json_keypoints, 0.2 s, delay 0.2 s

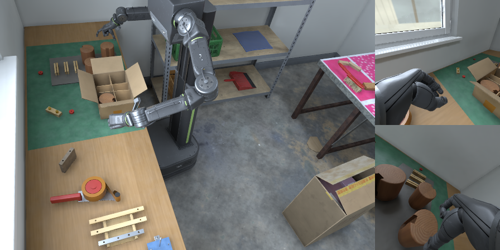R 256 -452 181, 0 0 -100, 85 -53 0, 65, tips 7 -4 105, 17 35 53, 3 112 99, -9 32 50, -18 32 45. L 474 322 302, -19 -54 -82, -94 34 0, 7, tips 17 -29 105, 18 -49 105, 3 -49 105, -11 -50 102, -23 -57 92. Base. Camera 730 1180 1336, -39 -52 -76, -87 48 12
{"right": {"points": [256.9, -451.9, 300.7, 220.4, -429.5, 180.9, 292.5, -474.5, 180.6], "thumb": [7.0, -4.1, 104.5], "index": [16.9, 35.2, 53.3], "middle": [3.2, 111.8, 98.6], "ring": [-8.6, 31.5, 49.5], "little": [-17.7, 31.9, 45.4]}, "left": {"points": [496.8, 386.9, 400.0, 460.8, 326.5, 301.8, 486.7, 317.1, 301.9], "thumb": [17.2, -28.9, 104.9], "index": [17.9, -49.1, 105.4], "middle": [3.3, -48.8, 105.5], "ring": [-10.9, -50.2, 101.9], "little": [-23.3, -57.0, 91.7]}, "base": [0.0, 0.0, 0.000]}

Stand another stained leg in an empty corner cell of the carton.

{"right": {"points": [256.7, -451.5, 288.0, 220.4, -429.2, 168.2, 292.2, -474.0, 167.9], "thumb": [7.2, -4.0, 104.5], "index": [16.9, 34.6, 53.8], "middle": [3.3, 111.6, 98.5], "ring": [-8.3, 31.0, 49.6], "little": [-17.0, 31.3, 45.7]}, "left": {"points": [496.8, 387.0, 400.0, 460.6, 326.8, 301.8, 487.0, 317.2, 301.9], "thumb": [17.2, -28.8, 104.9], "middle": [3.2, -49.1, 105.4], "ring": [-10.9, -50.0, 101.8], "little": [-23.3, -56.9, 91.7]}, "base": [-0.2, 0.1, 0.000]}
